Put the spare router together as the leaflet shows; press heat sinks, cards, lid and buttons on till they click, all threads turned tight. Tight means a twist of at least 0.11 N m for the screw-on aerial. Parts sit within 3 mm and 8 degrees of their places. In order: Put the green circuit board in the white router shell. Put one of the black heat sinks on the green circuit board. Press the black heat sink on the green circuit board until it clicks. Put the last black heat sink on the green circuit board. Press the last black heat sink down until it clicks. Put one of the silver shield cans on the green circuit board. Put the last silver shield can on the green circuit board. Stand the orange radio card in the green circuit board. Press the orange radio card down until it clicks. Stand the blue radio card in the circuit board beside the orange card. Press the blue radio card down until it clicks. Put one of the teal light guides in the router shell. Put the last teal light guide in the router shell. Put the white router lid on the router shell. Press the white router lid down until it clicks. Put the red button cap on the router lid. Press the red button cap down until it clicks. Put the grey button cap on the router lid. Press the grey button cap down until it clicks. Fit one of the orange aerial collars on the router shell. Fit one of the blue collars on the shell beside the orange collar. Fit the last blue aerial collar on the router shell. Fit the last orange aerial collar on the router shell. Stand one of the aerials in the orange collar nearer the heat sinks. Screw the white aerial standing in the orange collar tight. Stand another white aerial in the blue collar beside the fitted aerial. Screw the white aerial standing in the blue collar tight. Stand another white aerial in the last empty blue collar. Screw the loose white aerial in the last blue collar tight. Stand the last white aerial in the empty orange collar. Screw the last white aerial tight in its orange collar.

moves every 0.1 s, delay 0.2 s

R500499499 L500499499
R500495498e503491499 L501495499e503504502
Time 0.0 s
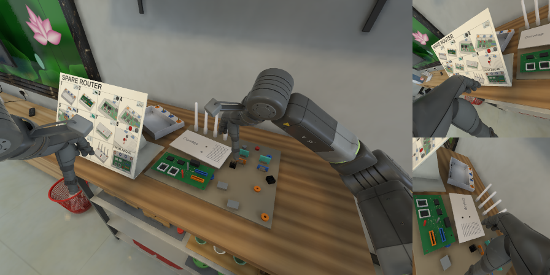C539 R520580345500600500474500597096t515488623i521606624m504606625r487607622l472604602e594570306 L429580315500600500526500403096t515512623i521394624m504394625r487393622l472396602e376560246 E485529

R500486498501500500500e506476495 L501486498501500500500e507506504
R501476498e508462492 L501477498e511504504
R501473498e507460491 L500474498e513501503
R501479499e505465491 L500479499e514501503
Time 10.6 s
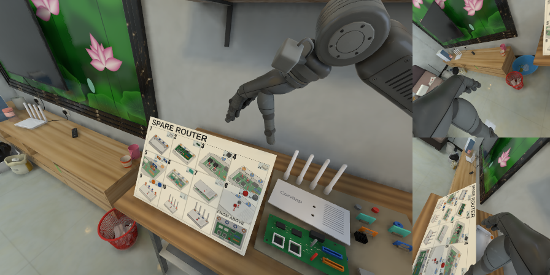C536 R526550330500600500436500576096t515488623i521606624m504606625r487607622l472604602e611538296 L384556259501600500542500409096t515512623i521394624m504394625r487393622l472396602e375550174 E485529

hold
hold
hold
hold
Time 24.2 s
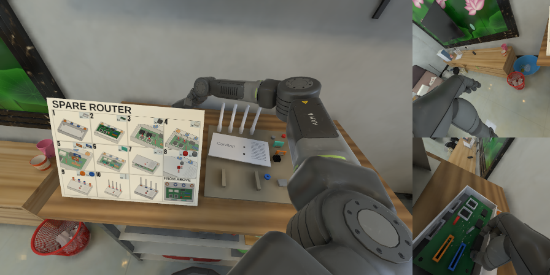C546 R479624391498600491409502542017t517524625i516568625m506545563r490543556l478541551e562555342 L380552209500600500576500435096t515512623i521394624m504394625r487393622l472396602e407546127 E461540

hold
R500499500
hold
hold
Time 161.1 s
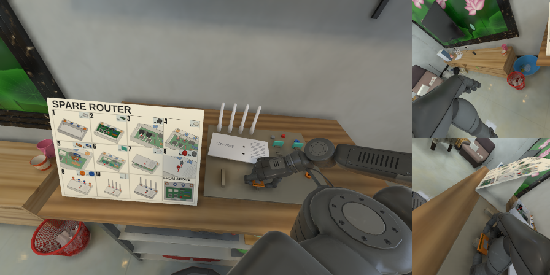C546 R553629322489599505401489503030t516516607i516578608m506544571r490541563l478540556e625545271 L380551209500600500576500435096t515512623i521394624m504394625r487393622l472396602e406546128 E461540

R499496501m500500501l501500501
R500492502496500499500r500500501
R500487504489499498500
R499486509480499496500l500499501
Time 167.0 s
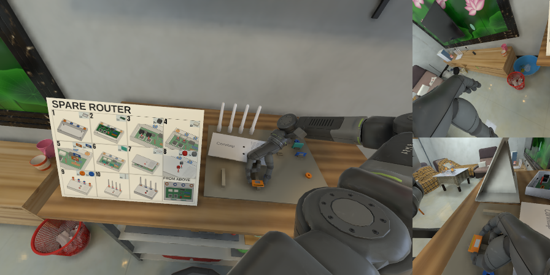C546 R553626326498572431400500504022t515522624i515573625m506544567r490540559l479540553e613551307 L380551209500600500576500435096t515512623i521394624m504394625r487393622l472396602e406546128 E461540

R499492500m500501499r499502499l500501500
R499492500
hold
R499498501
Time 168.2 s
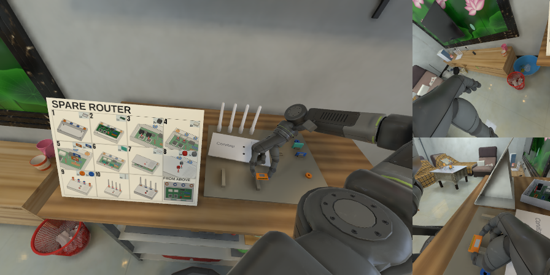C546 R557616330498583444400500504022t515522624i515573625m506545564r490542557l478541552e618548297 L380551209500600500576500435096t515512623i521394624m504394625r487393622l472396602e406546128 E461540

R526497523534501498500
R525498523534500498500
R524498523534500498500
R525499523535501499500
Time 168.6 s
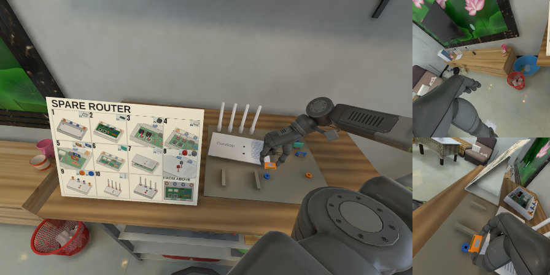C546 R567616340499599486400499505022t515522624i515573625m506545564r490542557l478541552e623545282 L380551209500600500576500435096t515512623i521394624m504394625r487393622l472396602e406546128 E461540

R525500523534501499500
R525501522534501499500
R525503523534501498500
R523506522532501498500
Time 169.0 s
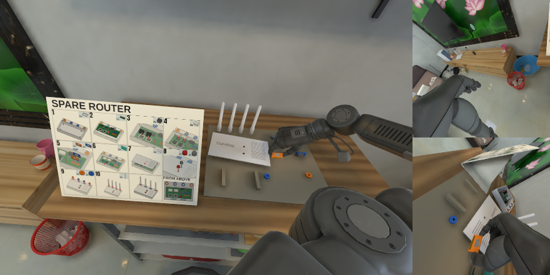C546 R577616351500594533400498505022t515522624i515573625m506545564r490542557l478541552e626551266 L380551209500600500576500435096t515512623i521394624m504394625r487393622l472396602e406546128 E461540

R516514516522500499500
R508520509512500500500
R503516504505500500500
hold
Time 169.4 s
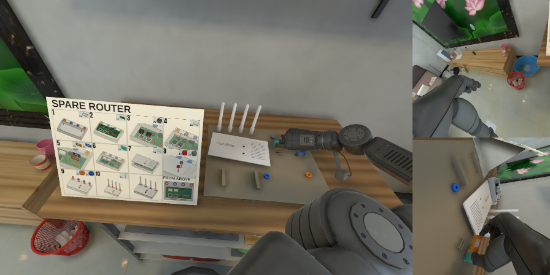C546 R585619360501576565400497505022t515522624i515573625m506545564r490542557l478541552e625564258 L380551209500600500576500435096t515512623i521394624m504394625r487393622l472396602e406546129 E461540

hold
R499499500
hold
hold
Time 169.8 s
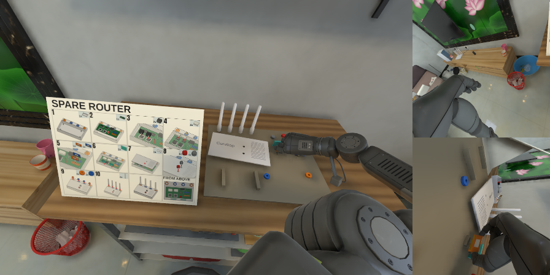C546 R585622360501574567400497505022t515522624i515573625m506545564r490542557l478541552e625566257 L380551209500600500576500435096t515512623i521394624m504394625r487393622l472396602e406546128 E461540

hold
R500501499503500499500
R500502498505500499500
R499502498504500500500
R499502500
R499502501
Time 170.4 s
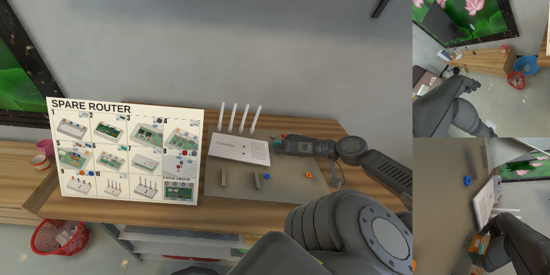C546 R586622360502571570400498505022t515522624i515573625m506545564r490542557l478541552e624568255 L380551209500600500576500435096t515512623i521394624m504394625r487393622l472396602e406546128 E461540

R499503501
R499503501
hold
R500503500t502507499
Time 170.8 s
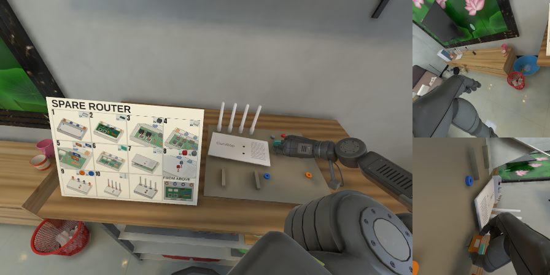C546 R586623360502571570400497505022t515522624i515573625m506545564r490542557l478541552e624569255 L380551209500600500576500435096t515512623i521394624m504394625r487393622l472396602e406546128 E461540

R499503500
R499504500
R500503501
R500502501
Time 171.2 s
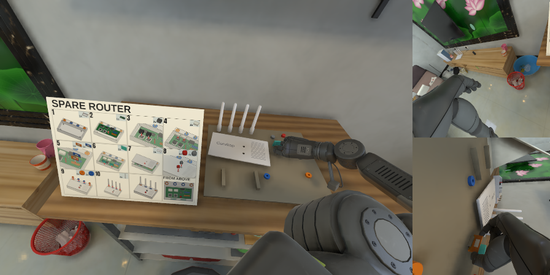C546 R585625360501571570400497505022t516522624i515573625m506545564r490542557l478541552e624570255 L380551209500600500576500435096t515512623i521394624m504394625r487393622l472396602e406546128 E461540

R500502500
R499501500
hold
hold
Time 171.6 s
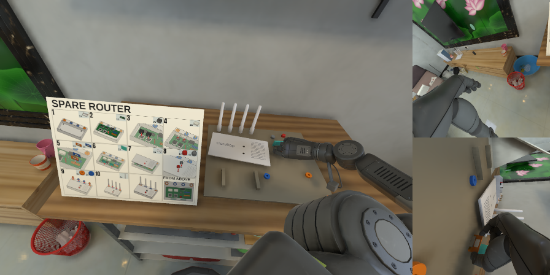C546 R586625360502571570400497505022t516522624i515573625m506545564r490542557l478541552e624571255 L380551209500600500576500435096t515512623i521394624m504394625r487393622l472396602e406546128 E461540

Rt500503500i500497500
Rt501500500i500500501
Rt500499500i500501500
Rt500498500i500501500
Rt500498500i500502499
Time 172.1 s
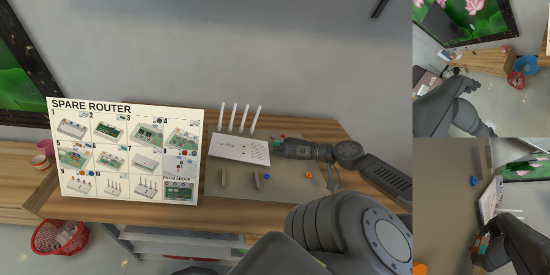C546 R586625360502571570400497505024t516521624i515574626m506545564r490542557l478541552e624571255 L380551209500600500576500435096t515512623i521394624m504394625r487393622l472396602e406546128 E461540

Rt500497500i500503500
Rt500496500i500503500m500499502r500499502l500499501
Rm500499505r500498503l500499504
Ri500501500m500500506r500498504
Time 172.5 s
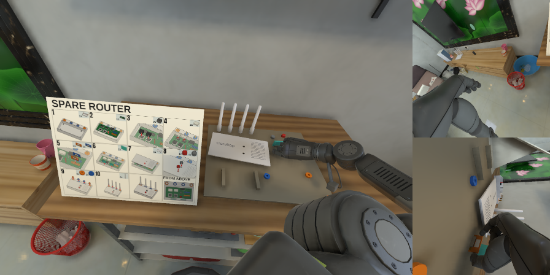C546 R586626360502571570400497505029t515517624i515577626m506544566r490542558l478541553e624571255 L380551209500600500576500435096t515512623i521394624m504394625r487393622l472396602e406546128 E461540

Ri500501500m500500506r500498504l500500503
Rt500499500m500500505
Rr500500502l500500502
Rr500500502
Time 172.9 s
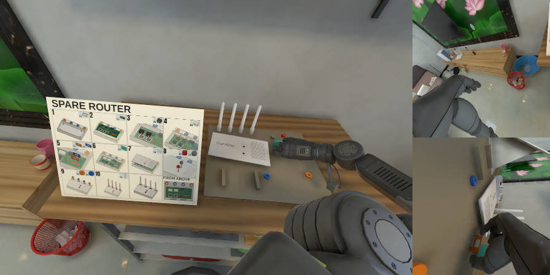C546 R586626360502571570400497505030t515516624i515578626m506544572r490539563l478540557e624571255 L380551209500600500576500435096t515512623i521394624m504394625r487393622l472396602e406546128 E461540

hold
Rr500500502
R499499501499500500500t500501500i500499500r500501502l501499501
R500498502493500500500
R500497503486500500500
R499497504482500500500
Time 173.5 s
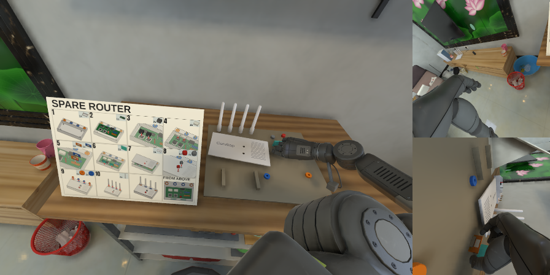C546 R586625360502573568400497505030t515516624i515578626m506544574r490540566l478540559e624569256 L380551209500600500576500435096t515512623i521394624m504394625r487393622l472396602e406546128 E461540

R498498504481500501500
R498498504481500501500
R499497504481499501500
R499497504481499500500
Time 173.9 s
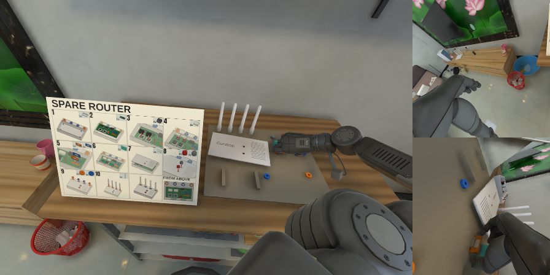C546 R585625360501589545400498505030t515516624i515577626m506544574r490540566l479539559e626560268 L380551209500600500576500435096t515512623i521394624m504394625r487393622l472396602e406546128 E461540

R499497504481500500500
R499498505481500500500
R499499505481500500500
R499499504481499501500
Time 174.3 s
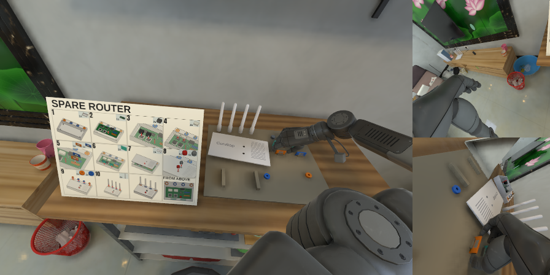C546 R585625361500597524400499505030t515516624i515577626m506544574r490540566l479539559e624555280 L380551209500600500576500435096t515512623i521394624m504394625r487393622l472396602e406546128 E461540

R499499504481500501500
R499498504481500500500
R499499504482500500500
R499499503488499500500
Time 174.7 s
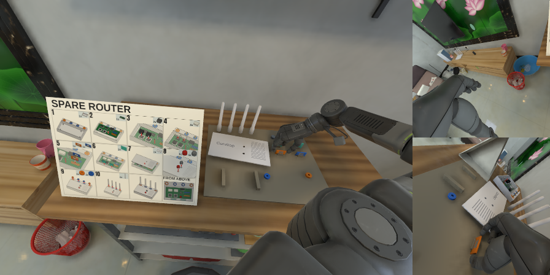C546 R585625361499600499400499505030t515516624i515577626m506544574r490540566l479539559e620554292 L380551209500600500576500435096t515512623i521394624m504394625r487393622l472396602e406546128 E461540

hold
hold
hold
hold
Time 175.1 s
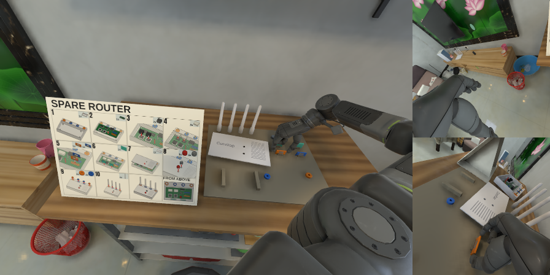C546 R585624361499599488400500504030t515516624i515577626m506544574r490540566l479539559e618554298 L380551209500600500576500435096t515512623i521394624m504394625r487393622l472396602e406546128 E461540

hold
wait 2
R499499499
hold
R499499500
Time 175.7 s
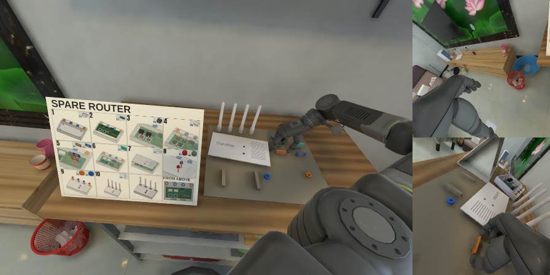C546 R585624361499599488400500504030t515516624i515577626m506544574r490540566l479539559e618554298 L380551209500600500576500435096t515512623i521394624m504394625r487393622l472396602e406546128 E461540

hold
Rt500505500i500495500
hold
Ri500494500
Rt500504500i500494500
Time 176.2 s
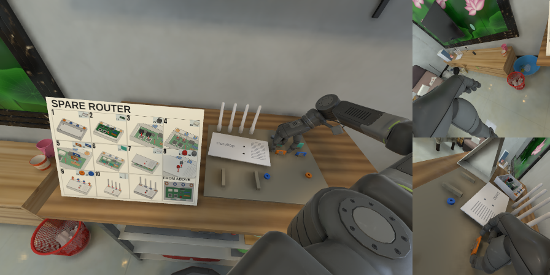C546 R585624361499599488400500504026t515518624i515575626m506544574r490540566l479539559e618554298 L380551209500600500576500435096t515512623i521394624m504394625r487393622l472396602e406546128 E461540

Rt500501500i500498500
Rt500505499i501495499m500500499r500500498l500500499
Rt500507498i501493498m500500497r500500497l500500497
Rt500509498i501492498l501500497
Rt500508499m500500497r500500497
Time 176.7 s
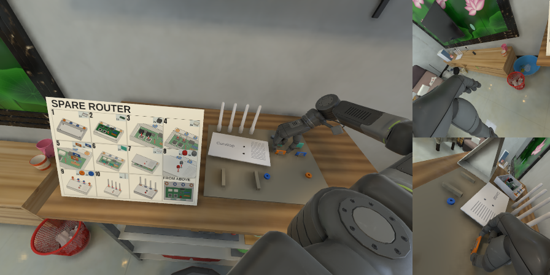C546 R585624361499599488400500504022t515520624i515572625m506544573r490540565l478540558e618554298 L380551209500600500576500435096t515512623i521394624m504394625r487393622l472396602e406546128 E461540

Rm500500497r500500497l501501498
Rt501508499m500500497l500500498
Rm500500497r500500497l500500498
Rm500500497l500500498
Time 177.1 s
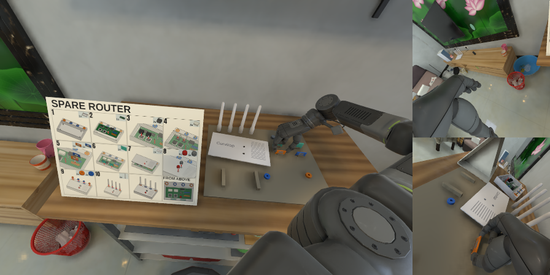C546 R585624361499599488400500504022t515521624i515571625m506544569r490540561l479540555e618554298 L380551209500600500576500435096t515512623i521394624m504394625r487393622l472396602e406546128 E461540

hold
R499495500m500501498r500501498l500501499
R498488500
R494473501500501500500
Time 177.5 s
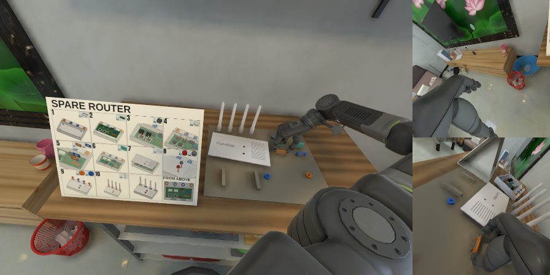C546 R585624361499599488400500504022t515521624i515571625m506544566r490540559l479540553e618553297 L380551209500600500576500435096t515512623i521394624m504394625r487393622l472396602e406546128 E461540

R486463501499502500500r500501499l500501499
R467468503499504500500
R449482504500505499500
R437493506500506500500
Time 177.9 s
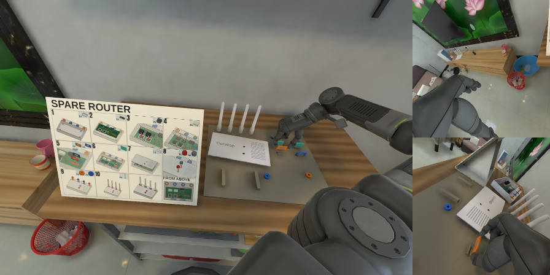C546 R580613361499599488400500507022t515521624i515571625m506545565r490541557l478542552e619552296 L380551209500600500576500435096t515512623i521394624m504394625r487393622l472396602e406546128 E461540

R435497506500507500500
R435499505500507500500
R435499505500507500500
R436499506500507501500
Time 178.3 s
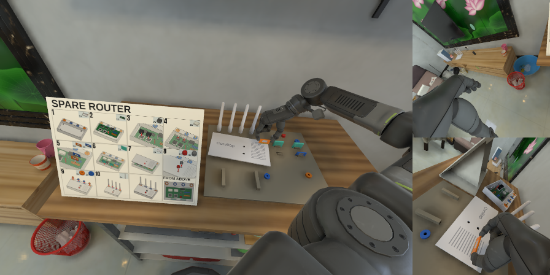C546 R558611363499599488401501514022t515521624i515571625m506545565r490542557l478542552e616552302 L380551209500600500576500435096t515512623i521394624m504394625r487393622l472396602e406546128 E461540

R435499508500507501500
R435499511500507501500
R436499515501507500500
R437499519501507500500
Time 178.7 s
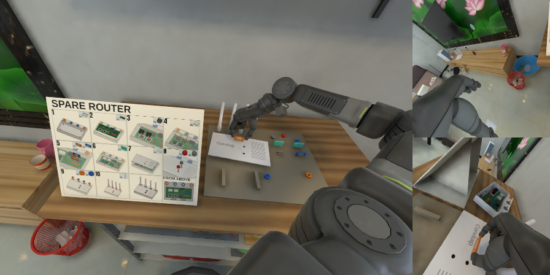C546 R533611365497599488403500523022t515521624i515571625m506545565r490542557l478542552e608553314 L380551209500600500576500435096t515512623i521394624m504394625r487393622l472396602e406546128 E461540

R438499520500506500500e462504537
R438499520500506501500
R438499520501507501500
R438500515500507500500
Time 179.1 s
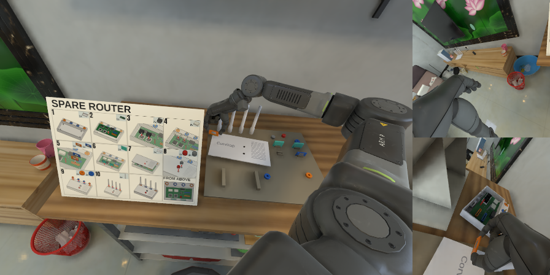C546 R506611373496599488405500532022t515521624i515571625m506545565r490542557l478542552e593555328 L380551209500600500576500435096t515512623i521394624m504394625r487393622l472396602e406546128 E461540

R440501509500507500500
R454511502501505500500
R471522497501503500500
R487523496e490504504
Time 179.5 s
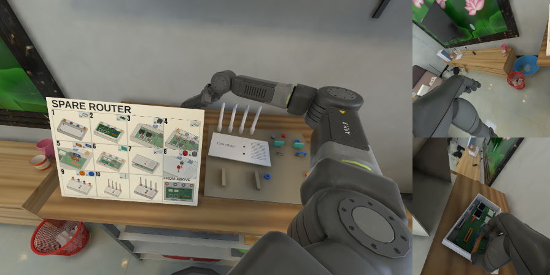C546 R485611377495599488408500540022t515521624i515571625m506545565r490542557l478542552e576557337 L380551209500600500576500435096t515512623i521394624m504394625r487393622l472396602e407546128 E461540

R496515498
R501507500t502508499i500493499r500501500
hold
hold
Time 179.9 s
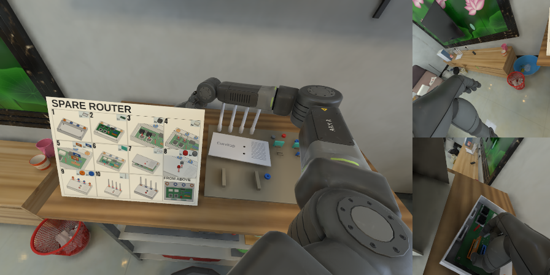C546 R480619376495599489409500541022t515521624i515571625m506545565r490542557l478542552e573558338 L380551209500600500576500435096t515512623i521394624m504394625r487393622l472396602e407546128 E461540

R500499500
hold
hold
hold
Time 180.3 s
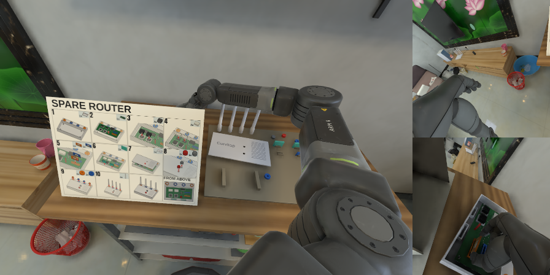C546 R480619376495599489409500541022t517521624i514572625m506545565r490542557l478542552e574558338 L380551209500600500576500435096t515512623i521394624m504394625r487393622l472396602e407546128 E461540

R501499500
hold
Rt499507499i501492499
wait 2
R501502500500499500500
R501503500500497501500
R501504500
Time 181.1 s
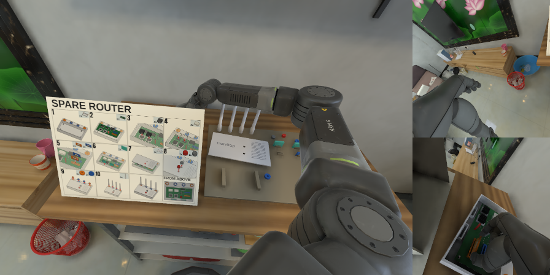C546 R480619376495599489409500541022t516521624i515572625m506545565r490542557l478542552e574558338 L380551209500600500576500435096t515512623i521394624m504394625r487393622l472396602e407546128 E461540

R501503500500499500500
R500503500
R500503500
hold
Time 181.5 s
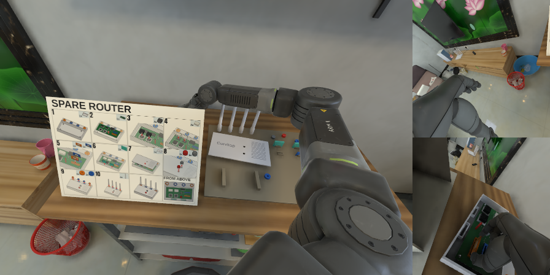C546 R480621376495599489408500539022t516521624i515572626m506545565r490542557l478542552e574559338 L380551209500600500576500435096t515512623i521394624m504394625r487393622l472396602e406546128 E461540

R500502500
hold
hold
hold
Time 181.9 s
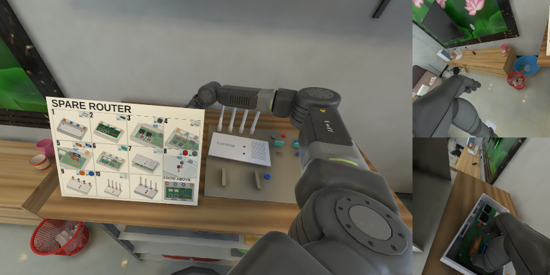C546 R480622376495599489408500539022t516521624i515571625m506545565r490542557l478542552e573559339 L380551209500600500576500435096t515512623i521394624m504394625r487393622l472396602e407546128 E461540

Rt500504499i501496499
Rt500499500i500499500
Ri500501500
Rt500499500i500502500
Rt500498500i500503500
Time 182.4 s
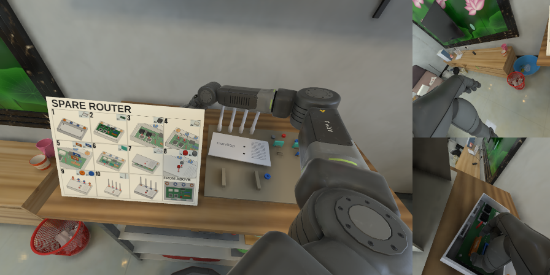C546 R480622376495599489408500539025t515519624i515573625m506545565r490542557l478542552e573559338 L380551209500600500576500435096t515512623i521394624m504394625r487393622l472396602e407546128 E461540

Rt500498500
Rt500498500
Rt499500500i500501500m500499504r500498503l500500502
Rt500501500m500499507r500497504l501498505
Rt500501500m500499507r500499506l500499504
Rm500500505r500500505
Rl500500502
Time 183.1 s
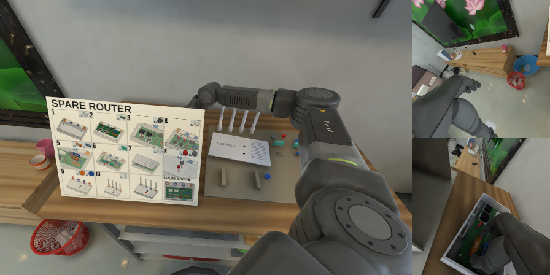C546 R480622376495599489408500539027t515518624i515576625m506544571r490540562l478540556e573559338 L380551209500600500576500435096t515512623i521394624m504394625r487393622l472396602e407546128 E461540

Rr500500502
Rm500500501
R500496500r500500501l500500501
R500492500
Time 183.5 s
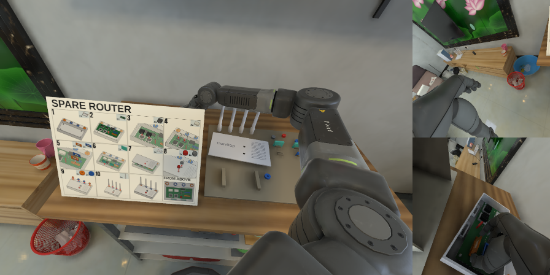C546 R480622376495599489408500539027t515518624i515576626m506544574r490540565l478540558e573559338 L380551209500600500576500435096t515512623i521394624m504394625r487393622l472396602e407546128 E461540

R501488500
R501487500l501499501
R500491500
hold
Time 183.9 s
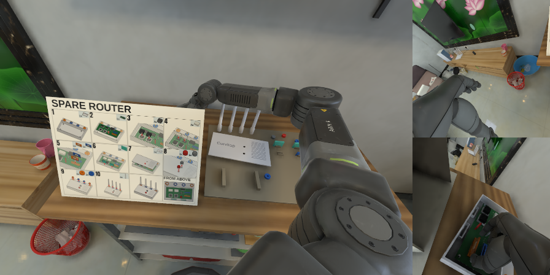C546 R481618376495599489408500539027t515518624i515576626m506544574r490540566l478540559e574558338 L380551209500600500576500435096t515512623i521394624m504394625r487393622l472396602e407546128 E461540

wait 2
Rt500503500i500497500
R499499500t500505500i500494500
hold
R499500501t500504500i500494500
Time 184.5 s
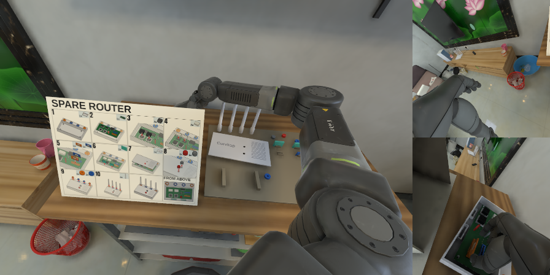C546 R480618376495599489408500539024t515520624i515574626m506544574r490540566l479539559e574558338 L380551209500600500576500435096t515512623i521394624m504394625r487393622l472396602e407546128 E461540

R500500501t500504500i500494500
Rt500504500i500494500
Rt500504500i501494500
Rt500504500i501494500
